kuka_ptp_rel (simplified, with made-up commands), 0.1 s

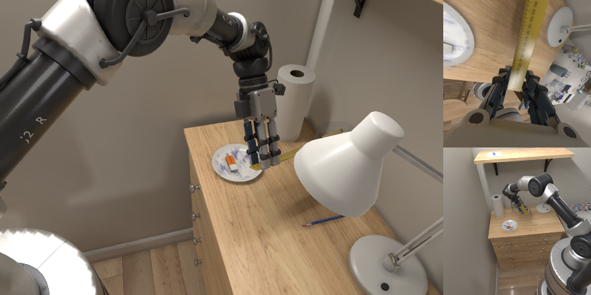R joints 9 55 68 -27 74 35, 551 -197 186, -30 -40 -87, -45 -74 50, 33. Torso joints 119. Camera 63 -335 690, 64 33 -70, 49 -87 4

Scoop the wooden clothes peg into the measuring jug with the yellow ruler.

PTP_REL {A1 -0.07, A2 -0.03, A3 0.11, A4 -0.13, A5 0.10, A6 0.16}
GRIP(0.0)
